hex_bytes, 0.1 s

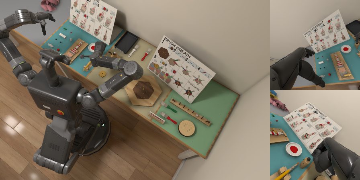R -266 1335 880, 4 90 43, 7 -43 90, 0, tips 21 45 80, 18 48 124, 6 44 75, -10 40 67, -22 39 60. L -563 1098 889, 0 100 0, -34 0 -94, 96, tips 15 12 123, 21 -106 124, 4 -106 125, -13 -107 122, -28 -104 102. Base. Camera 1419, 0 93 38, 100 0 0

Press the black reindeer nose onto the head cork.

8017EF826800800800FFF8008008007F2804802800800800800800800800800800800800800800800800000800800800800800800800800800800800800800800800800800800
